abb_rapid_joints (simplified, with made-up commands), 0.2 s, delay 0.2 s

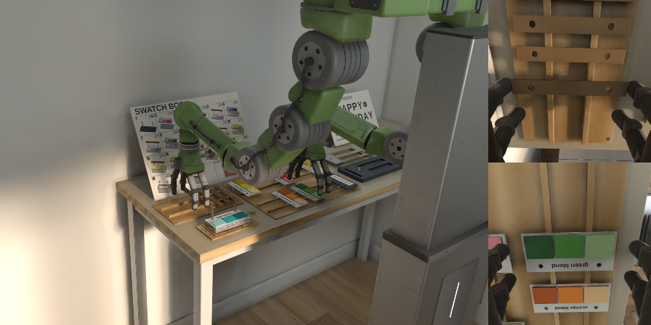R joints -10 -25 59 68 134 128 -37, 436 -136 44, 0 0 -100, -100 -3 0, 125, tips 18 -70 147, 18 70 147, -18 70 147, -18 -70 147. L joints 5 22 7 74 133 129 130, 564 235 36, 0 0 -100, -100 -3 0, 116, tips 18 66 147, 18 -66 147, -18 -59 148, -18 57 148. Torso joints 756. Base. Camera -585 902 711, 73 -56 -39, -59 -81 4
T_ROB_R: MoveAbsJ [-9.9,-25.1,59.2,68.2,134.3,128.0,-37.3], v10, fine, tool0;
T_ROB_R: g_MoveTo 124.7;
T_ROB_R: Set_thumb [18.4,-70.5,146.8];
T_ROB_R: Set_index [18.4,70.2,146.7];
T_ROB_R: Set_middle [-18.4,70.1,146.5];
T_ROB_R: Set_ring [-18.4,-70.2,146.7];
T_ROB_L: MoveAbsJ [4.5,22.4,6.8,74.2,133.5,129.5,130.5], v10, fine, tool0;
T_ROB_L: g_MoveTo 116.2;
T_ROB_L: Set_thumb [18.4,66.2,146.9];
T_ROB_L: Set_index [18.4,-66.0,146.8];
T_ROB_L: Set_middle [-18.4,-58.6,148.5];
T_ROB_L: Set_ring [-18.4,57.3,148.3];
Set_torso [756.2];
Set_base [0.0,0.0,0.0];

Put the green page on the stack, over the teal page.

T_ROB_R: g_MoveTo 124.5;
T_ROB_R: Set_index [18.4,70.1,146.8];
T_ROB_R: Set_middle [-18.4,70.1,146.6];
T_ROB_R: Set_ring [-18.4,-69.6,146.7];
T_ROB_L: MoveAbsJ [4.1,17.3,17.3,77.8,120.4,147.5,107.5], v300, fine, tool0;
T_ROB_L: g_MoveTo 101.6;
T_ROB_L: Set_thumb [18.4,64.2,146.9];
T_ROB_L: Set_index [18.4,-62.8,146.9];
T_ROB_L: Set_middle [-18.4,-62.6,147.5];
T_ROB_L: Set_ring [-18.4,61.3,147.3];
Set_base [0.1,0.0,0.0];
